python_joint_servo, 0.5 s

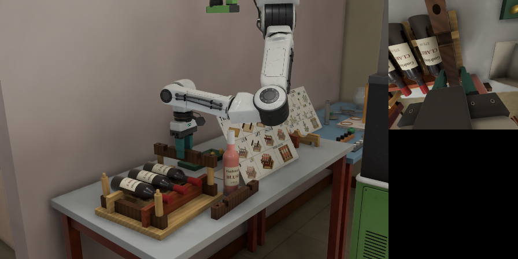R joints -126 51 100 113 -50 -97 6, 522 284 152, -1 1 -100, 9 -100 -1, 36. Torso joints 600. Base. Camera -404 1245 619, 65 -71 -27, -74 -67 -3
arm.servo_j([-2.198, 0.891, 1.754, 1.976, -0.870, -1.695, 0.109])
arm.gripper.move(0.036)
torso.move(0.600)
base.move(0.000, 0.000, 0.000)

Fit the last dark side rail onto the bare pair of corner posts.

arm.servo_j([-2.185, 0.907, 1.718, 2.007, -0.900, -1.734, 0.090])
